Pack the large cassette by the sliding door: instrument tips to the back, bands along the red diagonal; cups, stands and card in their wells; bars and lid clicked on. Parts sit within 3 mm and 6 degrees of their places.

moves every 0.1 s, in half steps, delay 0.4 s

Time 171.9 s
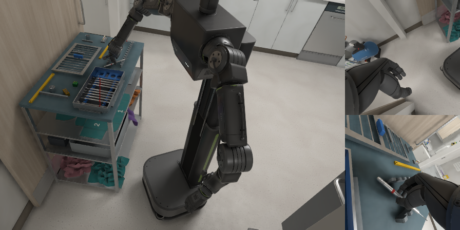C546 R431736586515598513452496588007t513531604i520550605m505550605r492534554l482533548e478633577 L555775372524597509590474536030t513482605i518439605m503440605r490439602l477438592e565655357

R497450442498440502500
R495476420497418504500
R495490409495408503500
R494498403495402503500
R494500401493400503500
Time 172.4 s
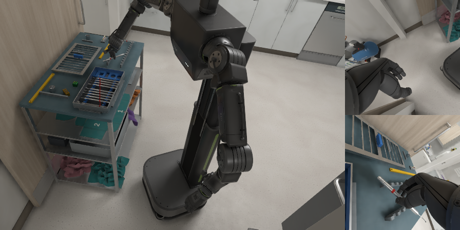C546 R431723583512598514443495582007t513531605i520550605m505549606r492534551l482533547e481624582 L555775372524597509590474536030t513482605i518439605m503440605r490439602l477438592e565655357

R495500399494400501500
R495500397494400501500
R494500393492400500500
R493500389492400500500
R492500382492400499500
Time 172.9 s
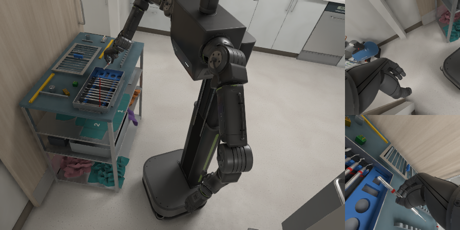C546 R429721565500599516405495530007t513531605i520550605m505549606r492535551l482533547e483619584 L555775372524597509590474536030t513482605i518439605m503440605r490439602l477438592e565655357

R491500378493400497500
R490500382493408497500t499505498l500500499
R487500386493418497500
R487498388493428497500
R485496385493432497500
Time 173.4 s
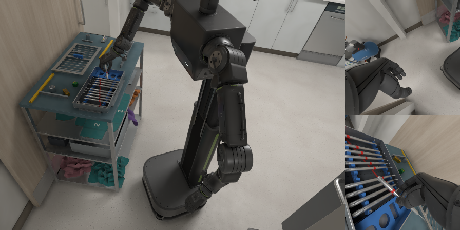C546 R427721542492599508408496461007t513531605i520550605m505549606r492535551l482533547e483620584 L555775372524597509590474536030t513482605i518439605m503440605r490439602l477438592e565655357

R483494385493436497500
R482494383496436497500
R480494378499436496500e377460375
R482500383501438496500
R486512400501450494500
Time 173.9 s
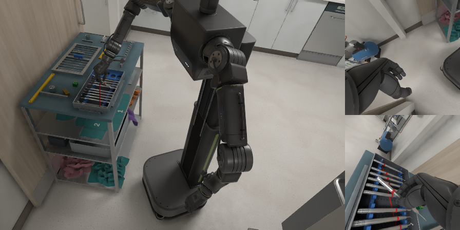C546 R425722517494600499442495419007t512530604i520550605m505549606r492535551l482533546e474624577 L555775372524597509590474536030t513482605i518439605m503440605r490439602l477438592e565655357

R493530428501464496500e452524411
R498548457498480498500
R501552482
R503544496
R502528500500500500500
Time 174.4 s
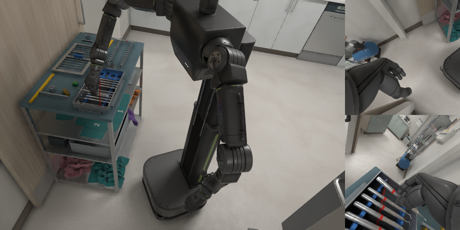C546 R421723494498600495480495402007t512530604i520550605m505549606r492535551l482533546e451618554 L555775372524597509590474536030t513482605i518439605m503440605r490439602l477438592e565655357

R502514500
hold
hold
hold
hold
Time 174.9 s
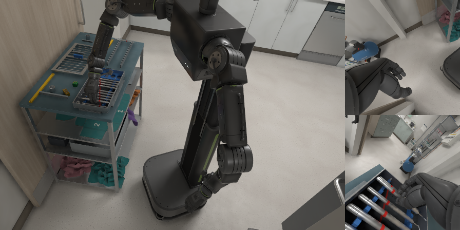C546 R421731490499600495486495401007t512530604i520550605m505549606r492535551l482533546e449627546 L555775372524597509590474536030t513482605i518439605m503440605r490439602l477438592e565655357

hold
hold
R502498502
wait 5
R502508502500498502500
R504516503499498504500
R504516503
Rt501504499
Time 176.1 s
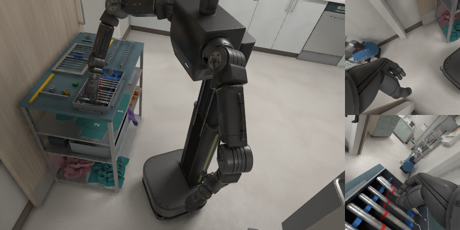C546 R421732490499600495486495401007t512530604i520550605m505549606r492535551l482533546e449627546 L555775372524597509590474536030t513482605i518439605m503440605r490439602l477438592e565655357

Rt500501500i500499500m500499500
Rt500499500i500501500m500501500
Rt500498500i500501500m500501500
Rt500497500i500502500m500502500
hold
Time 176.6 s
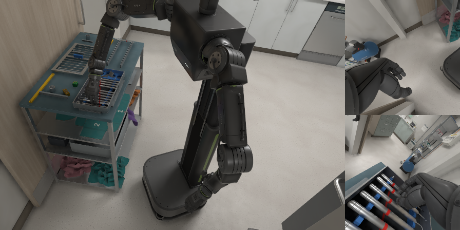C546 R421734490498600495487494401007t512530604i520550605m505549606r492535551l482533546e449629546 L555775372524597509590474536030t513482605i518439605m503440605r490439602l477438592e565655357

R502496500
R502480500m500501500
R502458500t500497501i500499500
R501424504500502500500r500500501l500500501
R498402510502508500500r500500502
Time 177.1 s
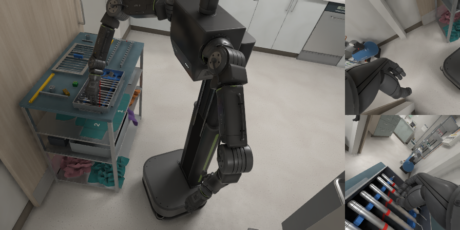C546 R421734490498600495487494401009t512530604i520552606m505551606r492535551l482533546e449630546 L555775372524597509590474536030t513482605i518439605m503440605r490439602l477438592e565655357

R490410533502534500500l500500502
R481434555502560498500r500500502l500500502
R475462579503582496500
R471478590503594496500r500500502l500500501
R470486596503600496500l500500501
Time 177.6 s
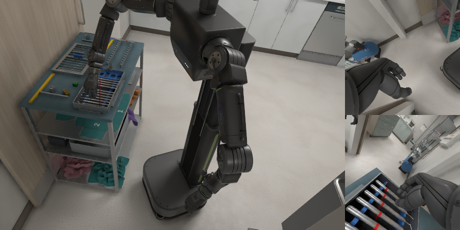C546 R420722491497600495484495401012t512527605i520551606m505552606r492535552l482533547e449621549 L555775372524597509590474536030t513482605i518439605m503440605r490439602l477438592e565655357

R469490598503602496500
R470490596503598496500r500499501
R471492588500592498500l501499501e533510529
R476494571500576498500
R482494552500556500500
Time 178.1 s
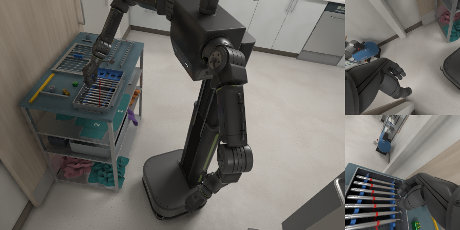C546 R415715507498600499431498428012t512527605i520551606m505552606r492535555l482533549e459617566 L555775372524597509590474536030t513482605i518439605m503440605r490439602l477438592e565655357

R490498531500534500500
R495498515
hold
hold
hold
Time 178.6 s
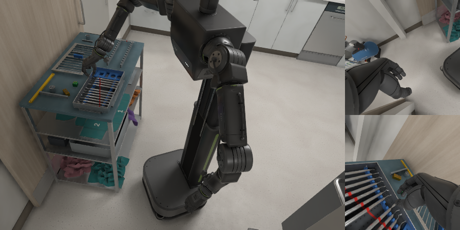C546 R410714522500600500403500476012t512527605i520551606m505552606r492534556l482532550e467620573 L555775372524597509590474536030t513482605i518439605m503440605r490439602l477438592e565655357

hold
hold
R502498498
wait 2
B501500497
B505499486
B510497472
B515495457
R496504501 B520494445
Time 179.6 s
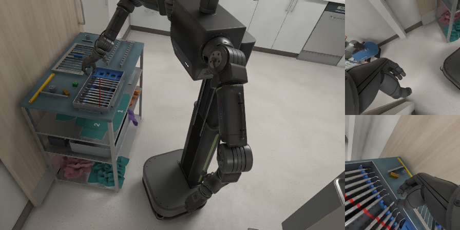C546 R409713523500600500402500480012t512527605i520551606m505552606r492534556l482532550e467620573 L555775372524597509590474536030t513482605i518439605m503440605r490439602l477438592e565655357

B523493436
B525492430
B526491427
B526491427
B524492430
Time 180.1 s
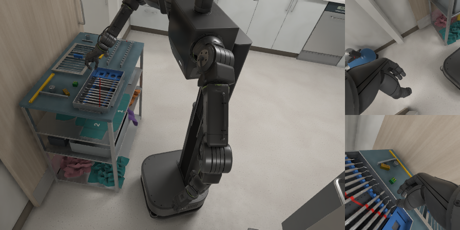C546 R410713540499600500400499492012t512527605i520551606m505552606r492534556l482532550e473620582 L537775372525597506594475525030t513482605i518439605m503440605r490439602l477438592e545655356

B522493437
B519494447
B515496459
B509497473
B504499488
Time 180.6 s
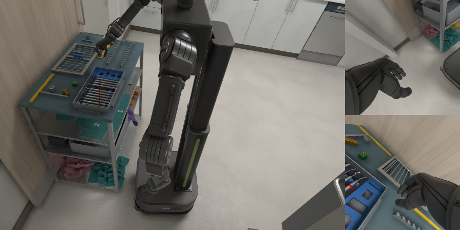C546 R418714575500600500402500518012t512527605i520551606m505552606r492534556l482532550e490620599 L496775380526597500597474499030t513482605i518439605m503440605r490439602l477438592e500655363

R505496497
hold
hold
hold
hold
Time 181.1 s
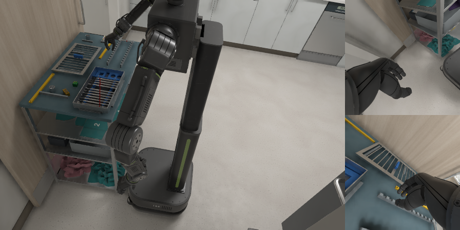C546 R426714592500600500405500531012t512527605i520551606m505552606r492534556l482532550e501620606 L477775388526597496596474486030t513482605i518439605m503440605r490439602l477438592e478655370

hold
hold
hold
hold
hold
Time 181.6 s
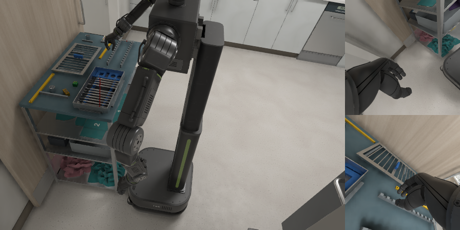C546 R426714592500600500405500531012t512527605i520551606m505552606r492534556l482532550e501620606 L477775388525597496596474486030t513482605i518439605m503440605r490439602l477438592e479655370

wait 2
L502504500
R502496498e506506501 L502512500e500512500
Re509512504 L502520500e500520500
Re515516505 L502528498e498528498
Re517520505 L500534498e498534498
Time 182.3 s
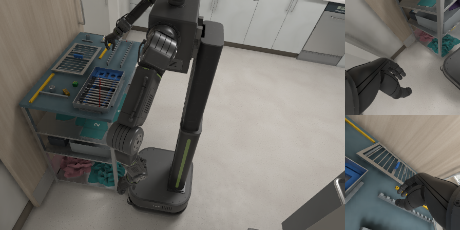C546 R426714592500600500405500531012t512527605i520551606m505552606r492534556l482532550e501620606 L477775388525597496596474486030t513482605i518439605m503440605r490439602l477438592e479655370

Re521524506 L500540498e500540498
Re524530504 L500544500e500546500
R502498500e524532504 L502548500e500550500
Re526536505 L502552500e500554500
Re526538505 L502554498e500556500
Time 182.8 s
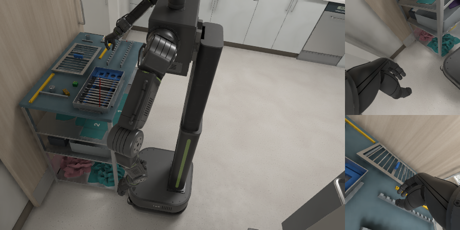C546 R426713592500600500405500531012t512527605i520551606m505552606r492534556l482532550e503622606 L477780388525597496596474486030t513482605i518439605m503440605r490439602l477438592e479660370

Re526540503 L502556498e500556500
Re526542503 L502554498e500554500
Re524542503 L502552500e500552500
Re522540502 L500548500e498548498
Re518538501 L500542500e498544498
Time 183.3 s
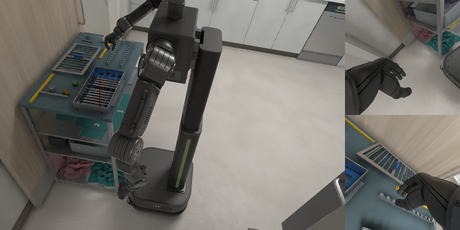C546 R426713592499600500405500531012t512527605i520551606m505552606r492534556l482532550e508629608 L477790388525597496596474486030t513482605i518439605m503440605r490439602l477438592e479670370

Re514532501 L500538500e500538500
R502500500e512526500 L502530500e500530500
Re508520500 L502524500e500524500
L502516500
L500508498
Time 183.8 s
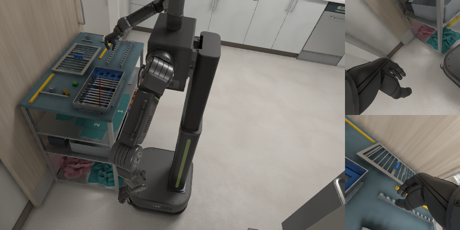C546 R426713592499600500405500531012t512527605i520551606m505552606r492534556l482532550e513637608 L477800388525597496596474486030t513482605i518439605m503440605r490439602l477438592e479680370

hold
hold
hold
R497496516500510500500 L502500500
R489488537500522500500
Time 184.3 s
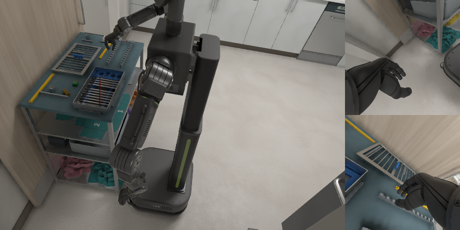C546 R426713592500600500405500531012t512527605i520551606m505552606r492534556l482532550e514641608 L477805388525597496596474486030t513482605i518439605m503440605r490439602l477438592e479685370

R481480568502538502500
R474472593502552502500
R474472617502566502500
R479474634502578502500
R493484645504584503500
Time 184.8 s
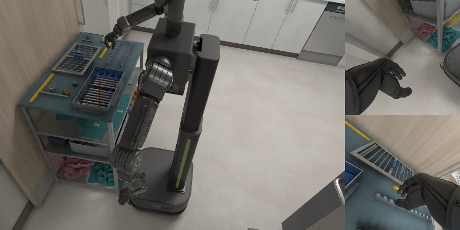C546 R425712595500600500407500538012t512527605i520551606m505552606r492534556l482532550e514641608 L477805388525597496596474486030t513482605i518439605m503440605r490439602l477438592e479685370

R509496648506588503500
R531514646506588501500
R549528640506588501500
R565542630506584501500
R575552620504578501500
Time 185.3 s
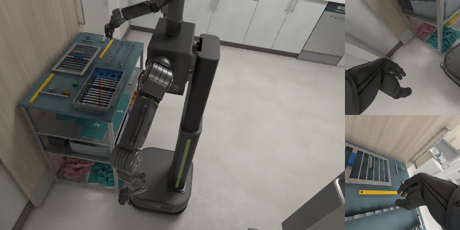C546 R420708621499600501437499577012t512527605i520551606m505552606r492534556l482532550e509641608 L477805388525597496596474486030t513482605i518439605m503440605r490439602l477438592e479685370

R576556604504568499500e467516494
R569558586504558499500
R552558561504540499500
R532560537504524501500
R517550516502512500500
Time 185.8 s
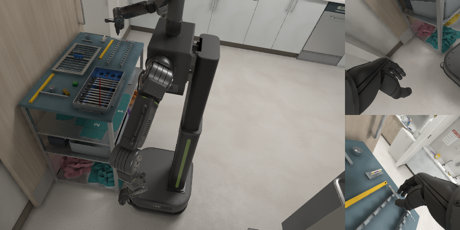C546 R430715648499600503491497600012t512527605i520551606m505552606r492534556l482532550e502643607 L477805388525597496596474486030t513482605i518439605m503440605r490439602l477438592e479685370

R507536505
R504518501
hold
hold
hold
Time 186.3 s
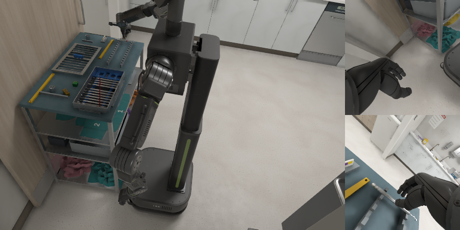C546 R439727659501600505514495599012t512527605i520551606m505552606r492534556l482532550e496647605 L477805388525597496596474486030t513482605i518439605m503440605r490439602l477438592e479685370

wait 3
R500512498
R498524498
R498532498500498500500
R498530498
R500520498
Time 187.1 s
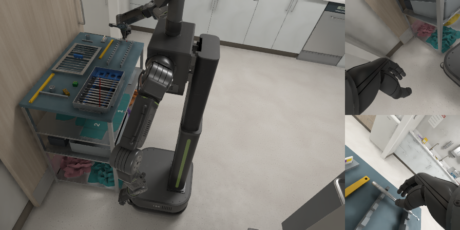C546 R439729659501600505514495599012t512527605i520551606m505552606r492534556l482532550e495648605 L477805388525597496596474486030t513482605i518439605m503440605r490439602l477438592e479685370

Rt501504500i500497500m500496500
Rt501507500i500494500m500494500
Rm500493500
Rt500502499i500498499m500497499
Rt500507497i499497498m500497497r500500499l500501499
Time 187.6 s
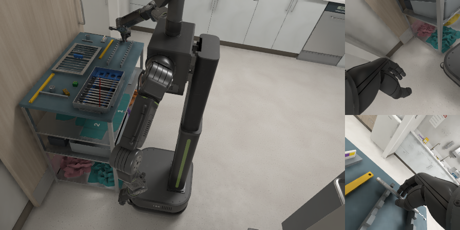C546 R438735659501600505514495599012t512527605i520551606m505552606r492534556l482532550e492651603 L477805388525597496596474486030t513482605i518439605m503440605r490439602l477438592e479685370

Rr500500498l500500498
R500494498m500497498r500500497
R500478498l500500498
R501458496
R498434489502494500500r500501498
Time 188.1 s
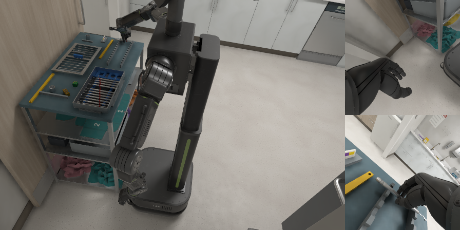C546 R438735659501600505514495599006t512529605i520549605m506548606r492534555l482533549e492652603 L477805388525597496596474486030t513482605i518439605m503440605r490439602l477438592e479685370

R493420474500482500500
R481434439500458500500
R466460402500434500500
R456484369500414500500t501506498l500501499e551480512
R451494352500402500500
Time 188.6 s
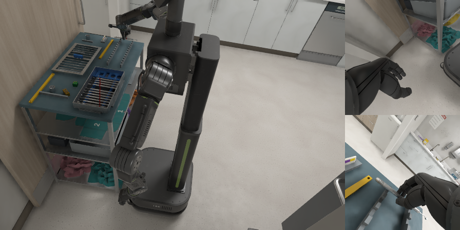C546 R438728658501600505512495599006t512530605i520549605m506549605r492534552l482533547e495649605 L477805388525597496596474486030t513482605i518439605m503440605r490439602l477438592e479685370

R452498344498396500500
R455500341498394500500
R459500342498394500500
R463500340498394502500
R469500339498394502500
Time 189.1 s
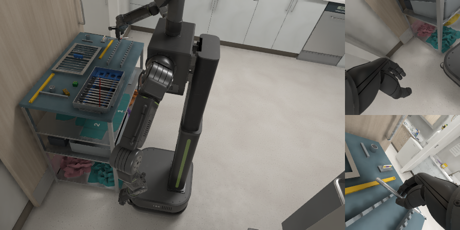C546 R430721636498600506462494592006t512530604i520549605m506549605r492534551l482534546e506643607 L477805388525597496596474486030t513482605i518439605m503440605r490439602l477438592e479685370

R474500338498394502500
R480500337498394500500e478496500
R486500337498394500500e464492497
R494500338498394500500e452490495
R498500337498394502500e443492491
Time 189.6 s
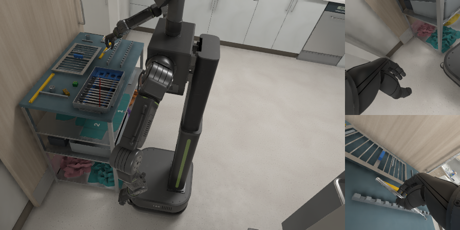C546 R421721604496600503409495542006t512530604i520549605m506549605r492534551l482534546e510643608 L477805388525597496596474486030t513482605i518439605m503440605r490439602l477438592e479685370

R505498336498394502500e429494487
R509498335498394502500
R515500334498394500500
R519500335498394500500
R523500335498396500500
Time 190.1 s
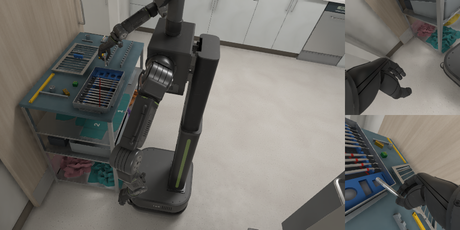C546 R419721571496600499405496469006t512530604i520549605m506549605r492534551l482534546e503642607 L477805388525597496596474486030t513482605i518439605m503440605r490439602l477438592e479685370

R524500344496402499500
R523508366496416499500
R520522396496436499500e425532453
R513540433496458499500
R509554465
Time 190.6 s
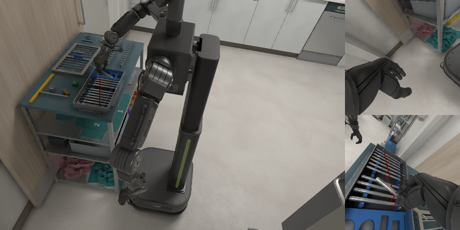C546 R422721538497600497451496413006t512530604i520549605m506549605r492534551l482534546e485642602 L477805388525597496596474486030t513482605i518439605m503440605r490439602l477438592e479685370

R505550487
R503540496
hold
R502510500
hold
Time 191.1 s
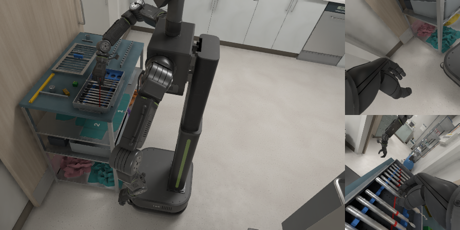C546 R425728520500600495486495401006t512530604i520549605m506549605r492534551l482534546e471649593 L477805387525597496596474486030t513482605i518439605m503440605r490439602l477438592e479685370

hold
hold
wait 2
R502498502
hold
hold
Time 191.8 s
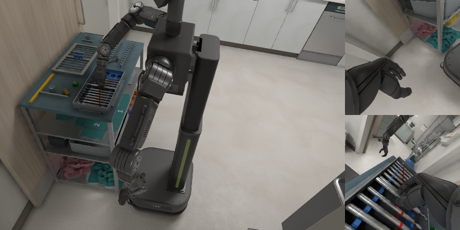C546 R425732520500600494486494401006t512530604i520549605m506549605r492534551l482534546e470652592 L477805387525597496596474486030t513482605i518439605m503440605r490439602l477438592e479685370

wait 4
R502508500
R500514498500500498500
R500514498
Rt501505499i500498499m499498499
Rt500502500i500499500m500499500
Rt500499500i500501500m500501500
Rt500499500i500501500
Rt500498500i500502500m500503500
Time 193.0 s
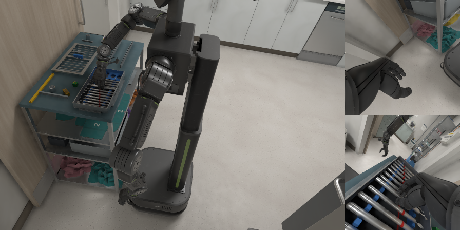C546 R425734520500600494486495401006t512530604i520549605m506549605r492534551l482534546e470653591 L477805387525597496596474486030t513482605i518439605m503440605r490439602l477438592e479685370

Rt500498500m500502500
Rm500502500
Rt500497500
R502498500m500502501
R502482500i500501500
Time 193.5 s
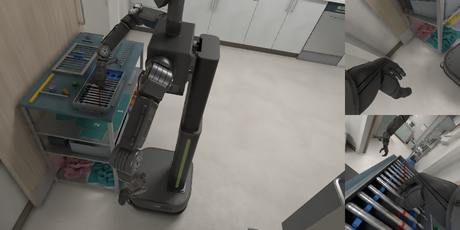C546 R425734520501600495486495401008t513529605i520550605m506549605r492534551l482534546e470654591 L477805387525597496596474486030t513482605i518439605m503440605r490439602l477438592e479685370

R500462500500502500500t500497500m501503501
R494438499500504500500t500499500r500500501l500500501e500460508
R480424496500510500500t500498500i500503500m500503500r500500502
R443438489502524500500t500493500i500508500m499507499
R404462480502540498500t500491500i500510500m499508499l500500501
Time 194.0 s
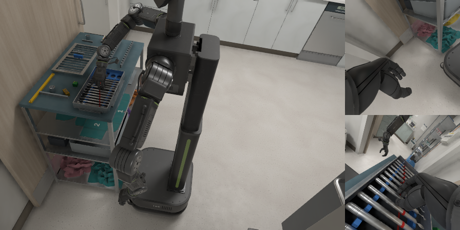C546 R425733520501600495486495401011t513527604i520551605m506551605r492534551l482534546e470653591 L477805387525597496596474486030t513482605i518439605m503440605r490439602l477438592e479685370

R373484472504552499500i500507500r500500502l500500501e428476440
R357494469504558501500l500500501e419474424
R351496468506560501500l500500501e417472411
R351498468506560501500r500499501l501499502e419476399
R361500470504558501500e428486397
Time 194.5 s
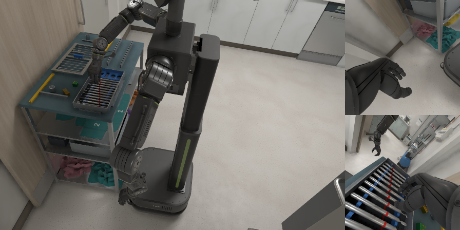C546 R417722519500600495475496403025t512521604i520558605m505558605r492534553l482534547e467646590 L477805388525597496596474486030t513482605i518439605m503440605r490439602l477438592e479685370

R377506473504552503500e438498399
R412524481504538503500e456516418
R447542490502522502500e471534439
R474542495502512502500e488532465
R492534500e494528480
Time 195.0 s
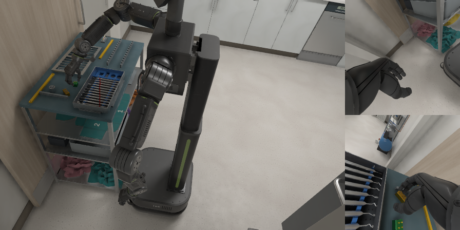C546 R387721512501600499438500422032t512517604i520561605m505561605r492534555l482533550e451642573 L477805387525597496596474486030t513482605i518439605m503440605r490439602l477438592e479685370

Re498516491
R502508500
hold
hold
hold
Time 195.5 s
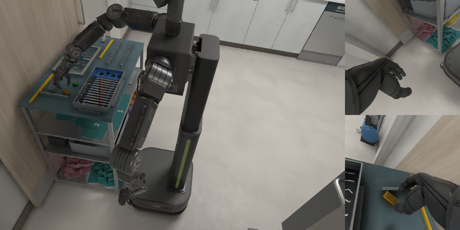C546 R375728509500600500425500434032t512517604i520561605m505561605r492533555l483533550e445646561 L477805387525597496596474486030t513482605i518439605m503440605r490439602l477438592e479685370

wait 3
R504514503
R502528502
R502540502500502500500
R502538502
R502528502
